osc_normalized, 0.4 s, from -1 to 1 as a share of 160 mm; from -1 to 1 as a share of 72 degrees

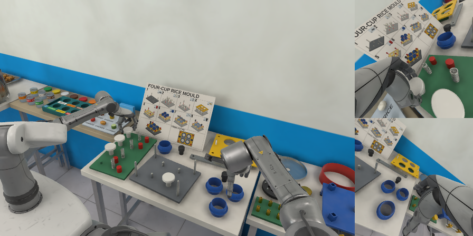R 591 -329 190, 0 0 -100, 100 0 0, 104, tips 9 -10 133, 25 112 135, 7 113 135, -11 113 131. L 794 350 66, 0 0 -100, -88 47 0, 51, tips 13 -17 134, 26 -82 135, 7 -84 135, -11 -44 71. Base. Camera -129 -496 893, 74 43 -52, 51 -86 3

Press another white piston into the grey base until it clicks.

[0.000, 0.000, 0.000, 0.000, 0.000, 0.000, -1.00, 0.000, 0.000, 0.000, 0.000, 0.000, 0.000, 0.000, 0.000, 0.000, 0.000, 0.000, 0.000, -0.023, -0.092, 0.304, 0.000, 0.000, 0.000, 0.35, 0.004, -0.079, -0.031, -0.005, 0.060, -0.015, -0.006, 0.049, -0.016, 0.000, 0.000, -0.014, 0.000, 0.000, 0.000]
